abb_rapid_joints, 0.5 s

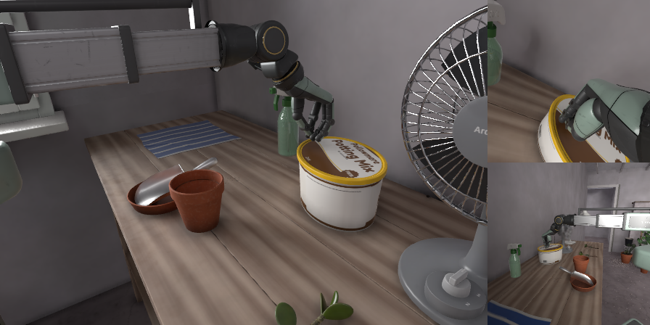R joints -43 89 123 121 -7 -52 11, 607 512 147, 0 0 -100, 83 56 0, 0, tips 14 48 117, 25 48 125, 4 48 124, -13 51 122. Torso joints 671. Camera 644 -182 390, -25 88 -41, 97 24 -6
MoveAbsJ [-42.6,89.0,123.2,120.8,-6.6,-52.3,10.9], vmax, fine, tool0;
g_MoveTo 0.0;
Set_thumb [14.2,48.3,117.0];
Set_index [24.9,48.4,125.1];
Set_middle [3.6,47.7,124.0];
Set_ring [-12.8,51.1,121.6];
Set_torso [670.9];

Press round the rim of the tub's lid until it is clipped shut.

MoveAbsJ [-40.0,89.1,151.3,149.0,-4.6,-52.1,7.6], vmax, fine, tool0;
Set_thumb [10.2,41.3,119.1];
Set_index [26.5,52.7,126.2];
Set_middle [4.6,49.6,125.0];
Set_ring [-12.8,51.3,121.6];
